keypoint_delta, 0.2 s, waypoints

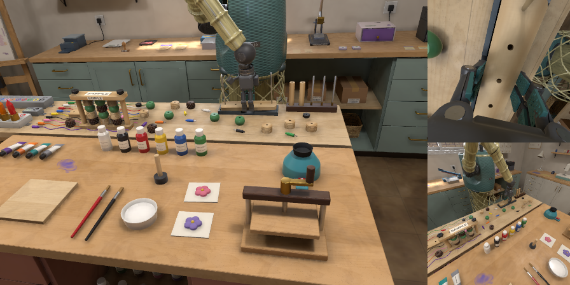R 110 589 1303, 5 99 9, 19 -10 98, 56. Base. Camera 1467, -4 51 86, 100 7 0

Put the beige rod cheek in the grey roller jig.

R500501500498500511494502492 B500500500
